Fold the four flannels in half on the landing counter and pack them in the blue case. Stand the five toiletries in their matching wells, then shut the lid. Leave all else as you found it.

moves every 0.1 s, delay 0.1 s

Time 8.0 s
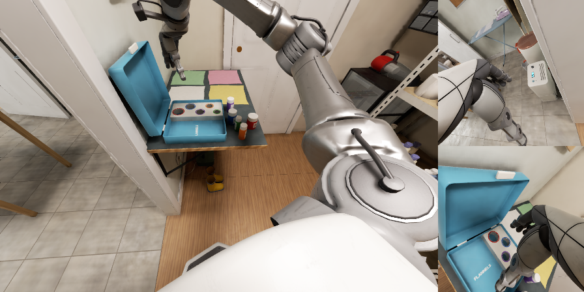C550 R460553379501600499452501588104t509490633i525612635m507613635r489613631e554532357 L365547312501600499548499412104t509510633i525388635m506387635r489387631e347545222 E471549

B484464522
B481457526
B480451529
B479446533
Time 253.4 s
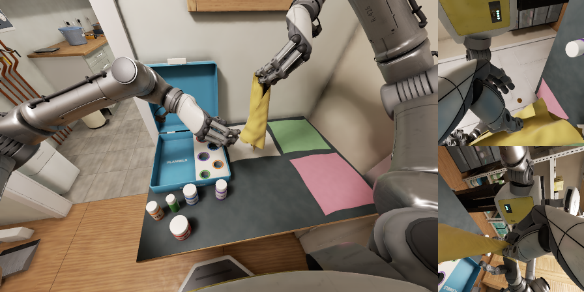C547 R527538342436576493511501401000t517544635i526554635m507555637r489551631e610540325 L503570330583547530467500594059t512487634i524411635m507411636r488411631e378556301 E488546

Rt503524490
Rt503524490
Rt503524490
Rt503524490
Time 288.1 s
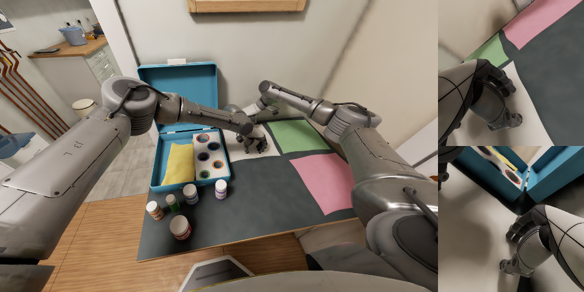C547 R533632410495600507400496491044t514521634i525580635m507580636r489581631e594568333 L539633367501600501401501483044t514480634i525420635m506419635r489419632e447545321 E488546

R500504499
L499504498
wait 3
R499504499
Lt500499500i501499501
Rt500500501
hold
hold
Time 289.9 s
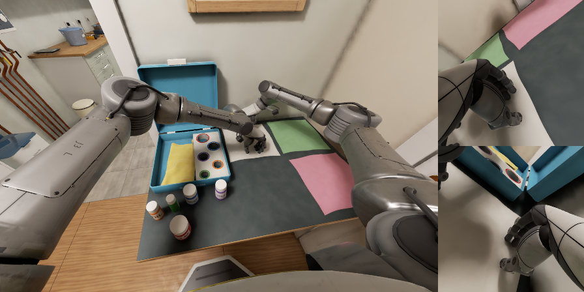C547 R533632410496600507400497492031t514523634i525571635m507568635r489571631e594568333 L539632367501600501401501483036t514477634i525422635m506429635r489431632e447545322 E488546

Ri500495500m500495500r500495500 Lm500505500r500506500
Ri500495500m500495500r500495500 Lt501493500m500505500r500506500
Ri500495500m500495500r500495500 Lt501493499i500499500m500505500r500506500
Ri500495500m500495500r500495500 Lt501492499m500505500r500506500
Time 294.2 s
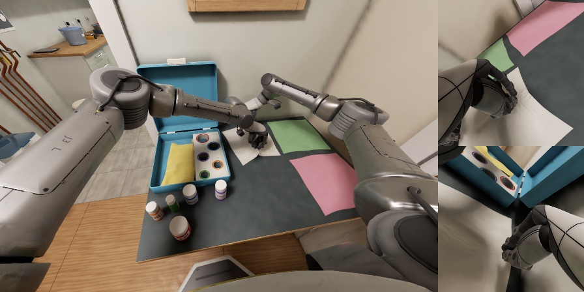C547 R533625409495600506400496491000t516537633i524550634m507554634r489556632e596565332 L539625366502600500401502483000t519446629i524431633m506453633r489443631e444541321 E488546

R499502498t497480500i502531501m499523500r500527499 Lt499494497
R500502498500499500500i499522498m500517499r500517499 Lt499494497
R500502498499499499500i499511498m500512500 Lt499494497
R499503498t500499500 Lt499494497
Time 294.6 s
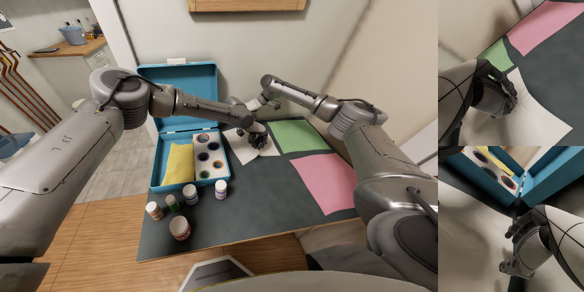C547 R533626409495600506401496491050t513516634i526583637m506580636r489585632e595566332 L539625366502600500401502483000t519446629i524431633m506453633r489443631e444541321 E488546

R499503498500499500500i499501499m500503500 Lt499494497
R500503498500499500500 Lt499494497
R500503498 Lt499494497
R499503498499499499500 Lt499494497
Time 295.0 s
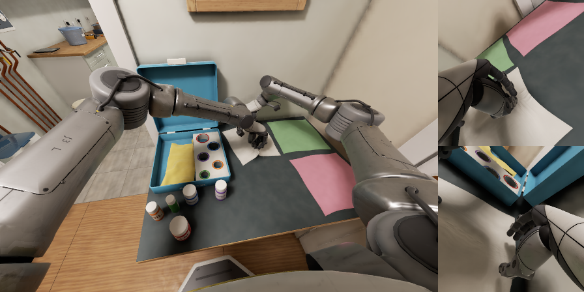C547 R533628409496600505401496490056t513515634i525587635m507587636r489587632e594566333 L539625366502600500401502483000t519446629i524431633m506453633r489443631e444541321 E488546

R499503498 Lt499494497
R499502498 Lt499494497
R499503498500499500500 Lt499494497
R499503498 Lt499494497
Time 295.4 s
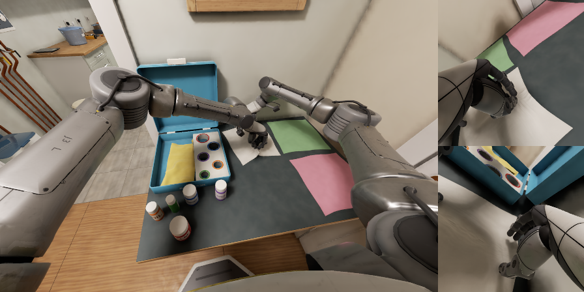C547 R533630409496600504401497489056t513515634i524587635m507587636r489587632e593567333 L539625366502600500401502483000t519446629i524431633m506453633r489443631e444541321 E488546

R499502497500499499500 Lt499494497
R500501498 Lt499494497
R499501498 Lt499494497
R499500498499500500500 Lt499494497
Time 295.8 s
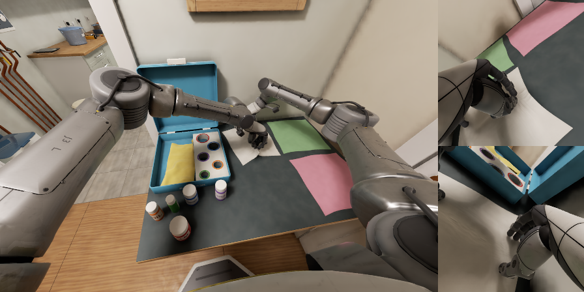C547 R533631408497600504401497487056t513515634i524587635m507587636r489587632e592568333 L539625366502600500401502483000t519446629i524431633m506453633r489443631e444541321 E488546

Lt499494497
Lt499494497
Lt499494497
Lt499494497
Lt499494497
Lt499494497
R500500499 Lt499494497
R500502499 Lt499494497
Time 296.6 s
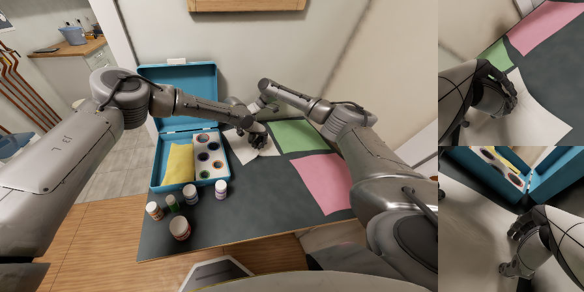C547 R533632408497600503401497487056t513515634i524587635m507587636r489587632e592568334 L539625366502600500401502483000t519446629i524431633m506453633r489443631e444541321 E488546

R499503498 Lt499494497
R499503498 Lt499494497
R499503498 Lt499494497
Lt499494497
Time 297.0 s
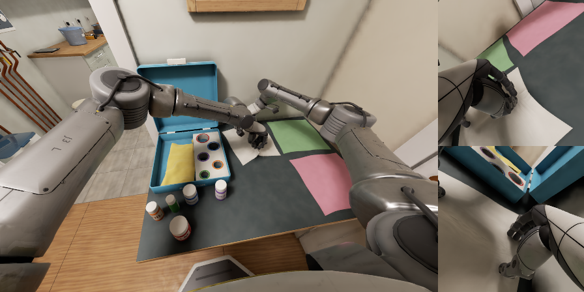C547 R533632409497600503401497487056t513514634i524587635m507587636r489587632e592569334 L539625366502600500401502483000t520446629i524431633m506453633r489443631e444541321 E488546

Lt499494497
Lt499494497
Rt500501501 Lt499494497
Lt499494497
Lt499494497
Rt500501500 Lt499494497
Lt499494497
Lt499494497
Rt500501500 Lt499494497
Lt499494497
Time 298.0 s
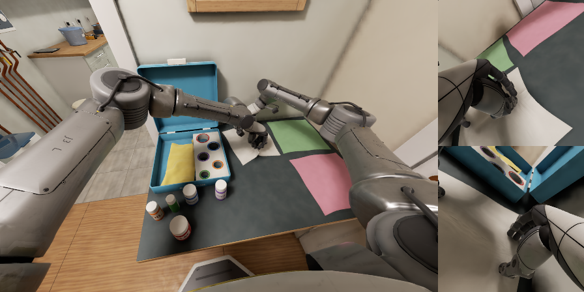C547 R533632409498600503401498487056t513515634i524587635m507587636r489587632e591569334 L539625367502600500401502483000t520446629i524431633m506453633r489443631e445541321 E488546

Lt499494497
Rt500502500 Lt499494497
R499502498500500500500 Lt499494497
Lt499494497
R499503498500500500500 Lt499494497
Lt499494497
Lt499494497
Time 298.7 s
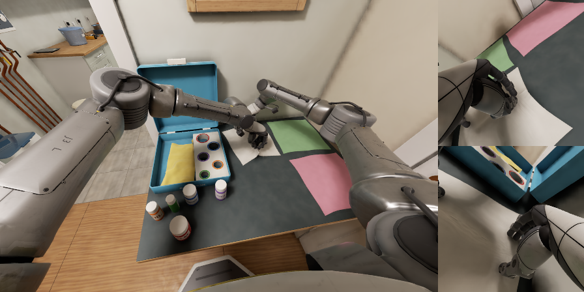C547 R533633409499600504401499487056t513515634i524587635m507587635r489587632e592569334 L539625367502600500401502483000t520446629i524431633m506453633r489443631e444541321 E488546

Lt499494497
Lt499494497
Ri501499500 Lt499494497
Lt499494497
Rm500499500 Lt499494497
Lt499494497
Lt499494497
Lt499494497
Rt500503500i500498500m500498500r500498500 Lt499494497
Rt501505500i500495500m500495500r500495500 Lt499494497
Rr500495500 Lt499494497
Ri500495500m500495500r500495500 Lt499494497
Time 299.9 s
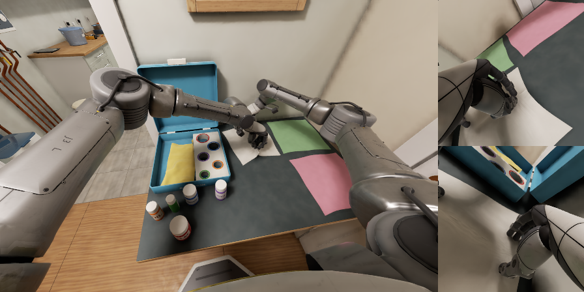C547 R533633409499600504401499488055t513515634i525586635m507585635r489585632e592569334 L539625367502600500401502483000t520446629i524431633m506453633r489443631e445541321 E488546

Ri500495500m500495500r500494500 Lt499494497
Ri500495500m500495500r500494500 Lt499494497
Ri500495500m500494500r500494500 Lt499494497
Rt500501500i500494500m500494500r500494500 Lt499494497
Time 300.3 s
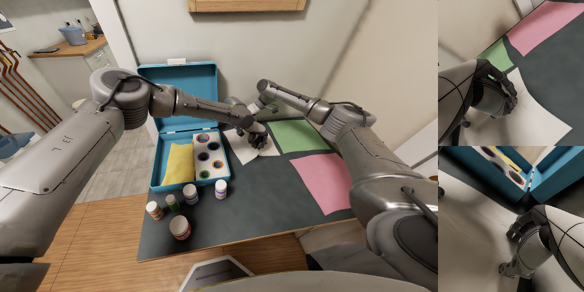C547 R533632409498600504401499488051t513514634i525583636m507580636r489577632e592569334 L539625367502600500401502483000t520446629i524431633m506453633r489443631e445541321 E488546

Rm500494500r500494500 Lt499494497
Ri499494500m500493500r500494500 Lt499494497
Ri499493500m500496499r500494500 Lt499494497
R501503499i500493500m500498499r500494500 Lt499494497
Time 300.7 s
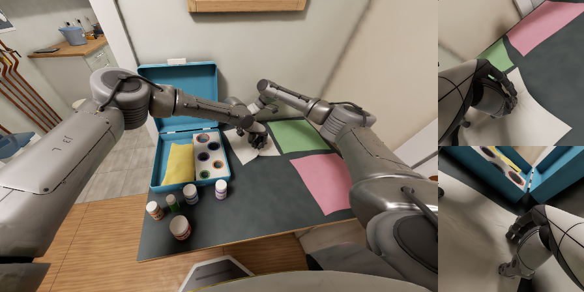C547 R533632409498600504401498488048t512513634i525579636m507576636r489570632e592569334 L539625367502600500401502483000t520446629i524431633m506453633r489443631e445541321 E488546

Ri500493499r500494500 Lt499494497
Rt501508499i500494498m500498499r500502500 Lt499494497
Rt501516498i499489497m499495499 Lt499494497
Rt502524496i498486496m499493498 Lt499494497
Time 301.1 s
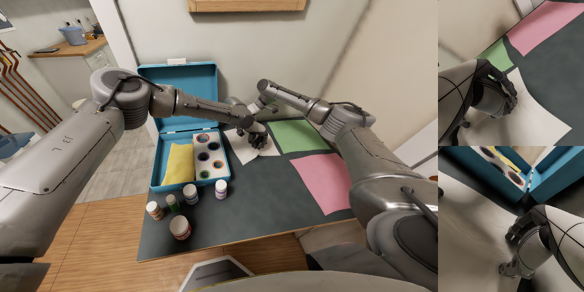C547 R533632409498600503401498488044t513515634i525576636m507574635r489564632e591569334 L539625367502600500401502483000t520446629i524431633m506453633r489443631e445541321 E488546

Rt502524496i499489498m500494499r500500499 Lt499494497
Rt502522496i499493499m500494499r500498500 Lt499494497
Rt500515496i500494499m500494499r500496500 Lt499494497
Rt500510498i500494499m500494499r500494500 Lt499494497
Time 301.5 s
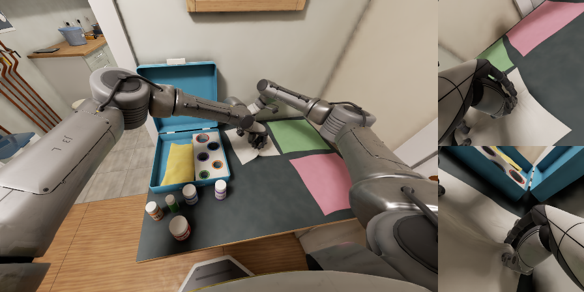C547 R533633409499600503401499488011t516536631i524561632m506566633r489566631e591569334 L539625366502600500401502483000t520446629i524431633m506453633r489443631e444541321 E488546

Rt499506499i500495500m500495500r500494500 Lt499494497
Rt499506499i499495499m500494500r500495500 Lt499494497
Rt499507498i499494498m500493499r500496500 Lt499494497
Rt500508498i499492498m500492498r500496500 Lt499494497
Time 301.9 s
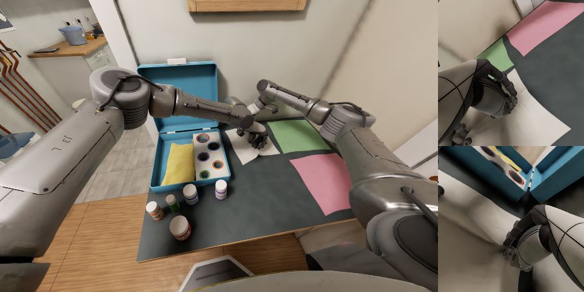C547 R533633409498600503401498487001t517542630i524557633m506562634r489560632e591569334 L539625366502600500401502483000t520446629i524431633m506453633r489443631e445541321 E488546

Rt500508497r500496500 Lt499494497
Rt500510497i499491498m500492498 Lt499494497
Rt500511497i499491497r500497500 Lt499494497
Rt500512497i499490497m499492498r500497500 Lt499494497
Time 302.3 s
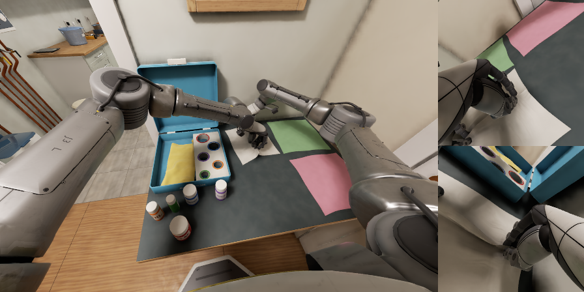C547 R533633409498600504401498487000t517542631i524556634m507559635r489555632e591569334 L539625367502600500401502483000t520446629i524431633m506453633r489443631e445541321 E488546

R501501498t500513496i499490496m499491497 Lt499494497
R501499498t501513496i498489496r500498499 Lt499494497
R501497498t501514495i498488496m500490496 Lt499494497
R500492498t501515495 Lt499494497
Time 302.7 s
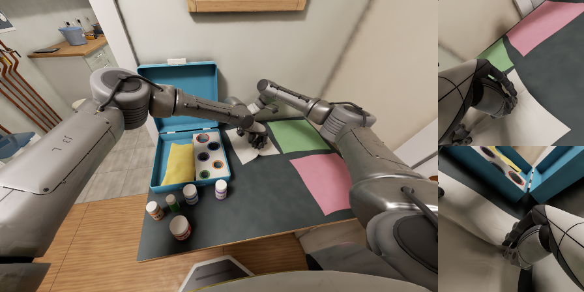C547 R533632409498600503401498487000t517541632i525556635m506558636r489552632e592569334 L539625367502600500401502483000t520446629i524431633m506453633r489443631e445541321 E488546

R499488499t501516494i497488495 Lt499494497
R499485498t501517494m499490496 Lt499494497
R499485498t501517494i497488495 Lt499494497
R499487498t501517494 Lt499494497
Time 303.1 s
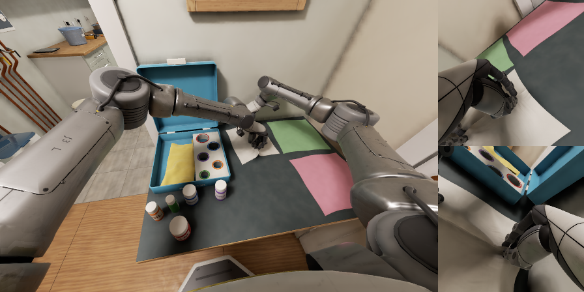C547 R533628408498600503401499488000t517540633i524554635m507557636r489551631e593567334 L539625366502600500401502483000t520446629i524431633m506453633r489443631e444541321 E488546

R499491499t501518493m500490495 Lt499494497
R499495499t502518493 Lt499494497
Rt502518493 Lt499494497
Rt502518493 Lt499494497
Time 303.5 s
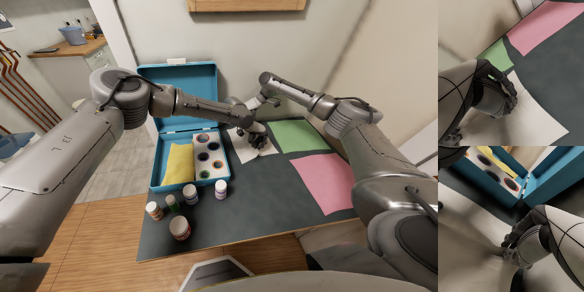C547 R533625408498600503401499487000t517540633i526553635m508556637r489551631e593565334 L539625366502600500401502483000t520446629i524431633m506453633r489443631e444541321 E488546

Rt502518493 Lt499494497
R500498498t502518493 L499498498t499494497
R500496497500499500500t502518493 L499496497t499494497
R500493496t502518493 L500493496t499494497
R500489495500499499500t502518493 L500490494t499494497e503494500
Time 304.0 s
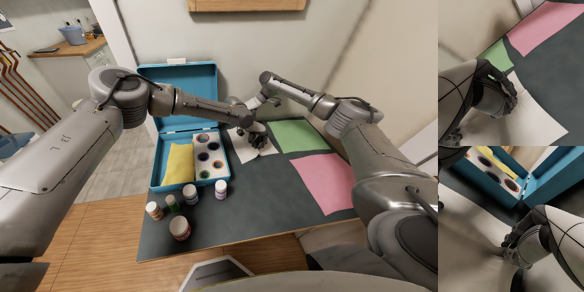C547 R533624408498600503401498487000t517540633i526553635m508556637r489551631e593565334 L539624366502600500401502483000t520446629i524431633m506453633r489443631e444540320 E488546

R500487493500499499500t502518493 L500487492t499494497
R500485491500499499500t502518493 L501485491500500501500t499494497
R500484490499498499500t502518493 L501485491t499494497
R501484490t502518493 L501485490t499494497
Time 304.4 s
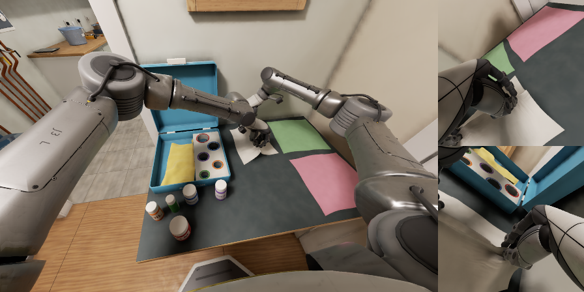C547 R534618405499600503401500485000t517540633i526553635m508556637r489551631e596562333 L540618363501600500401501483000t520446629i524431633m506453633r489443631e444534320 E488546

R500485490499498500500t502518493e502491500 L500485489t499494497
R501486489t502518493 L501486488t499494497
R501486488t502518493 L501486488t499494497
R501487487t502518493 L501487487t499494497
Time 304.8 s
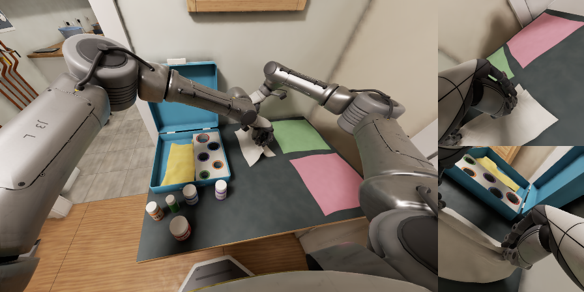C547 R534613401500600502401500483000t517540633i526553635m508556637r489551631e599558331 L541613359501600500401501483000t520446629i524431633m506453633r489443631e444528319 E488546

R502487488t502518493 L501487487500500501500t499494497
R501487487499500500500t502518493 L501487487t499494497e503488497
R501488486t502518493 L501487486t499494497e503488497
R501488486t502518493 L502488485t499494497e502488496
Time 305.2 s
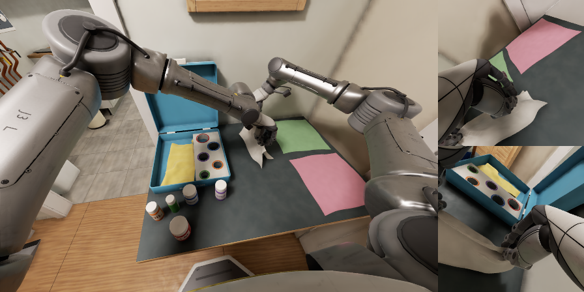C547 R535607396500600501401500483000t517540633i526553635m508556637r489551631e604556329 L541608354500600500401500483000t520446629i524431633m506453633r489443631e444520317 E488546

R502489486t502518493 L502489485t499494497e502491497
R501490486499500500500t502518493 L501490486t499494497e502491497
R501492488t502518493 L500493488499500500500t499494497e503494498
R500494491t502518493 L500494490t499494497e501497499
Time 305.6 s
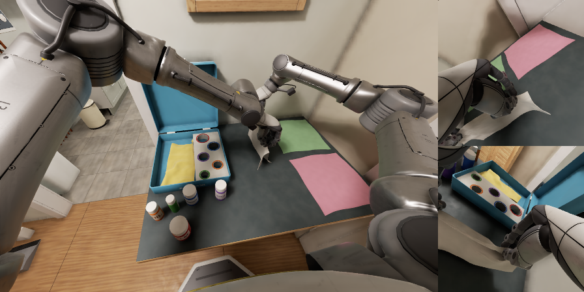C547 R536603391500600501401500483000t517540633i526553635m508556637r489551631e608553326 L542603349500600500401500483000t520446629i524431633m506453633r489443631e445513315 E488546

R501495494t502518493 L500496493t499494497
R500497496t502518493 L500497496t499494497
Rt502518493 Lt499494497
Rt502518493 Lt499494497
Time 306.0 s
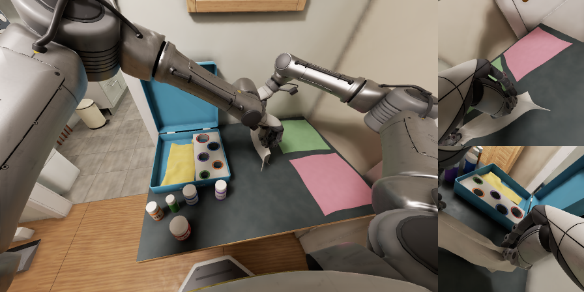C547 R536602389500600500401500483000t517540633i526553635m508556637r489551631e610552325 L543602347500600499401500483000t520446629i524431633m506453633r489443631e446510314 E488546

Rt502518493 Lt499494497
Rt502518493 Lt499494497
Rt502518493 Lt499494497
Rt502518493 Lt499494497
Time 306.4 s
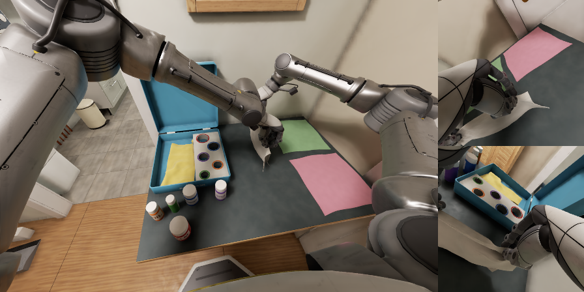C547 R536602389500600500401500483000t517540633i526553635m508556637r489551631e610552325 L543602347500600499401500483000t520446629i524431633m506453633r489443631e446510314 E488546

Rt502518493 Lt499494497
Rt502518493 L499500498t499494497
R497501498500500499500t502518493 L497502498501500499500t499494497
R495504498500500498500t502518493 L496504497t499494497
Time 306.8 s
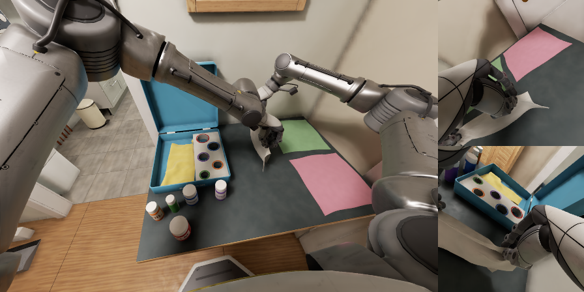C547 R536602389500600500401500483000t517540633i526553635m508556637r489551631e610552325 L542603347500600500401500483000t520446629i524431633m506453633r489443631e446510314 E488546

R493506497501500497500t502518493 L494506497501500498500t499494497
R492507496501501497500t502518493 L491508497501500497500t499494497
R490508496501501496500t502518493 L489509496501500496500t499494497
R487509496501500496500t502518493 L488510495501500496500t499494497
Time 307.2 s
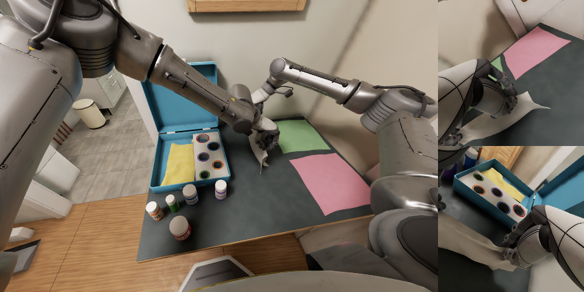C547 R534606388504600501401504484000t517540633i526553635m508556637r489551631e609553326 L540606346504600501401504483000t520446629i524431633m506453633r489443631e445509313 E488546

R486509496501500496500t502518493 L487510495501500496500t499494497
R486508496501500496500t502518493 L487509494501500496500t499494497
R486508496501500496500t502518493 L486509494501500496500t499494498
R486509496501500496500t502518493 L486510494501500496500t499494498
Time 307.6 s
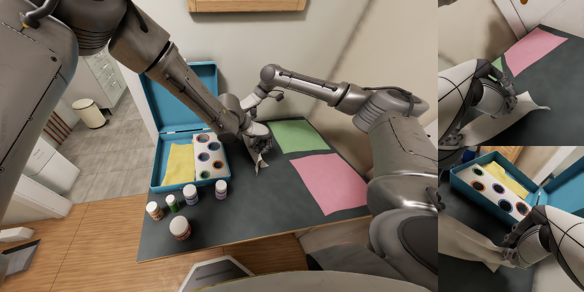C547 R528610387511599502402511484000t517540633i526553635m508556637r489551631e606554328 L535610345510599502402510484000t520446629i524431633m506453633r489443631e452500308 E488546

R486509497501500495500t502518493 L486510496501500496500t499494497e492508506
R487510497501500495500t502518493 L486511497500500496500t499494497e484513510
R487511497501500496500t502518493 L487511497500500496500t499494497e484514510
R489511497501500496500t502518493 L489512496501500496500t499494497e484515510
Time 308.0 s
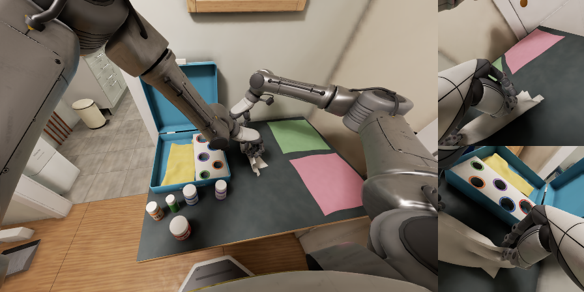C547 R523615386518598503403518484000t517540633i526553635m508556637r489551631e601556331 L529615344517599503403517484000t520446629i524430634m506453633r489443631e453500308 E488546

R490511497501500496500t502518493 L490512495501500496500t499494497e487514509
R490511497501500497500t502518493 L490512496501500497500t499494497
R490512497501500497500t502519493 L491512497501501497500t499494497
R491512497501500497500t502519493 L492513497500500497500t499494497
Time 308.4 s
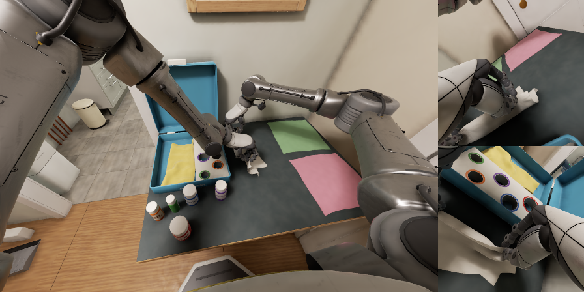C547 R519621385523597504404523484000t517540633i526553635m508556637r489551631e597558333 L525620344522597505404523484000t520446629i524430634m506453633r489443631e449504311 E488546

R492512497501500497500t502519493 L492512497500500497500t499494497
R494510498501500498500t502519493 L494510497501500498500t499494497
R496506498501500498500t502519493e492501504 L496507498501500498500t499494497
R497504498t502519493 L497504497t499494497
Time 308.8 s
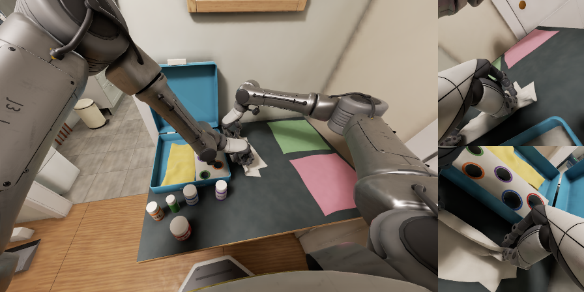C547 R516626385527596504405527484000t517540633i526553635m508556637r489551631e594560334 L523626343526596505405527484000t520446629i524430634m506453633r489443631e447509313 E488546

Rt502519493 L498502498t499494497
Rt502519493 Lt499494497
Rt502519493 Lt499494497
Rt502519493 Lt499494497
Rt501518494i496489496 Lt499495498m500501499r500499500
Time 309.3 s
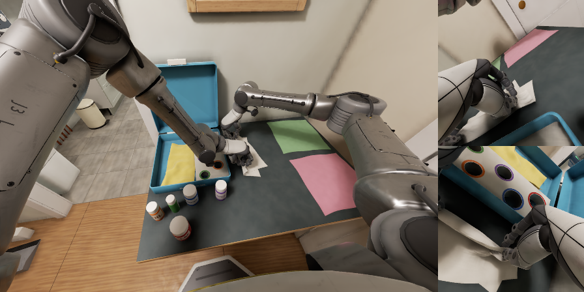C547 R516627385527596505405528485000t517540633i526553635m508556637r489551631e593560335 L522627343527596505405527484000t520446629i524430634m506453633r489443631e446511314 E488546

Rt500510497i498497499m498497497r500506501 L498499498t498503501i500503500m501494501r500495501
R498499498t499499500i500511501m499508499r500513501 Lt497515504i500501501m501482504r500490501
R497499498t499492501i500516501m499513499r500517501 L498499498t496522505i501500502m501479503r500489500
Rt498490501i500518500m500513499r500512500 L498498498t496521504r500492500
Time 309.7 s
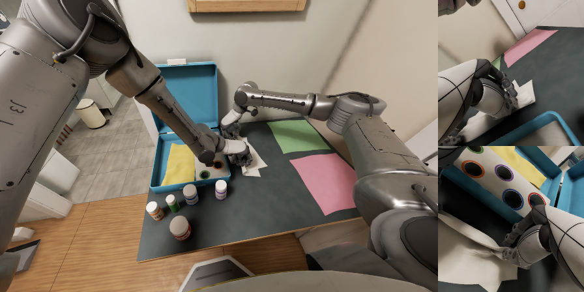C547 R515627385527596505405528485003t517540633i525558636m507561635r489561632e593560335 L522627343527596505405527484000t518453631i524431634m507443635r489436632e446511314 E488546

R498498499t499493501i500508499m500507500r500507499 L497498499t498511502m500492500
R497498498m500502500 L497499499
R496499498m500502501r500501500 Lr500499500
R496499498 L498499498t500499500
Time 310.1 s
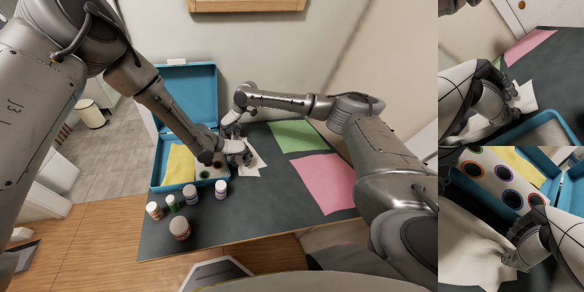C547 R515627385527596505405528485021t515531634i525570635m507567635r489570631e592560335 L521627343527596505405527484022t515469635i525431636m507430636r489430632e445510314 E488546

Rm500504501
hold
Rm500505501
Rm500506501
R497498498t500498500i500502500m500509501r500502500 L499498499t500502500i500498500m500499500r500499500
R496495498t499495500i500505501m500513501r500506500 L498496499t499505500i500495500m500495500r500495500
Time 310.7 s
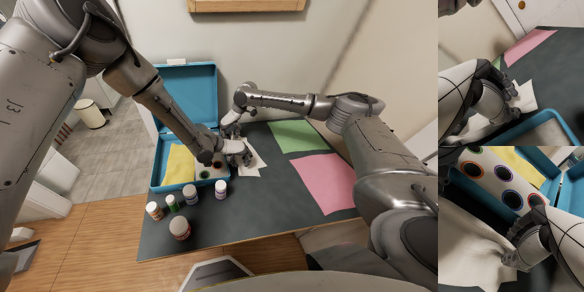C547 R515627385527596505405527485021t515531634i525570635m507567635r489570631e592560335 L520627343527596505405527484022t515468634i525431636m507430636r489430632e444510314 E488546

R495492498499499500500t499492500i500508500m500518500r500509500 L498493498t499508500i500492500m500492500r500492500
R493488498499499501500t499492500i500508500m500521500r500508500 L498489498500500501500t499508500i500492500m500492500r500492500
R494487498500500501500m499518500r500505500 L498487498
R496487498500500501500m499516500 L498486499499500502500
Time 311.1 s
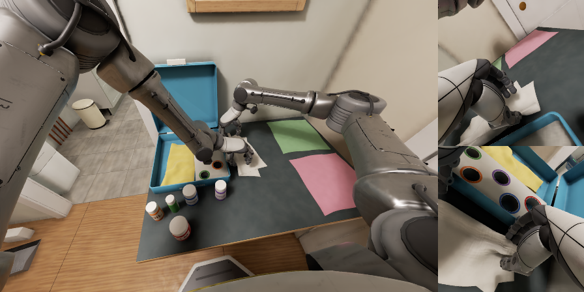C547 R514623385526597504405526484040t514523634i525579635m506579634r489580631e592559335 L520623343526596505405526484039t514477634i525422636m507422636r489421632e443508313 E488546

R497486499499499502500m500512500 L500486500499500503500
R499485500499499505500t500499500m500508500 L503485501499500505500
R502485501499500506500m501503501 L507485501499500506500
R506486503499500507500m501491501 L511486502499500507500
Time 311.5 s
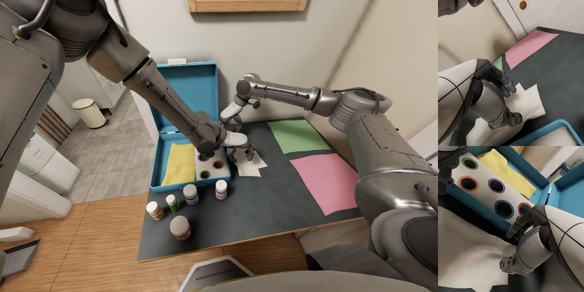C547 R514617385520598503403520483049t514521634i525580635m506592635r489581631e594557335 L521617343520598503403520484041t514478634i525420636m507421636r488420632e443503310 E488546

R507487504499500507500m500489501 L514488503499500507500
R506490504498500507500m500491500 L515490504499500507500
R506492505498499506500 L514492504499500506500
R505495504499496504500 L513494504499500504500
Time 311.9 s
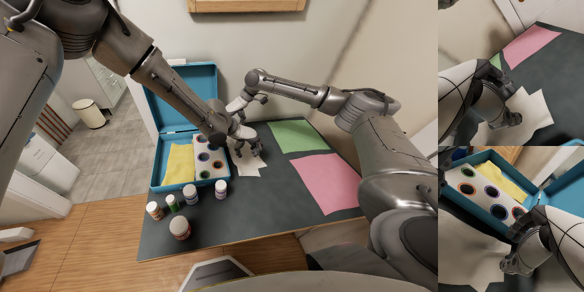C547 R516613387509600501402509483044t514521634i525580635m506581635r489581631e597557333 L527613345509600502402509484041t514478634i525420636m507421636r489420632e445502310 E488546

R504497503499493503500 L512496503500500503500
R504497503499492502500 L512497503500500502500e493522510
R505497503500492502500 L514497503500500501500e495524510
R505497503500492502500e491500505 L514498504500500501500
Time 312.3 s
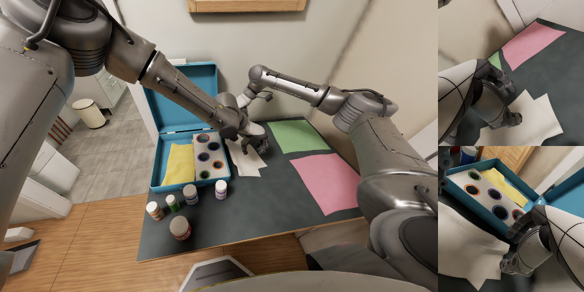C547 R518611389504600501404504473044t514521634i525580635m507581635r489581631e596558333 L532611348504600500401504483041t514478634i525420636m507421636r489420632e442508313 E488546

R504498503499492502500 L515498503500500502500
R503498503499493501500 L514498503500500502500
R503499502500494501500 L511499502
R502498501500495501500 L508499501500500501500
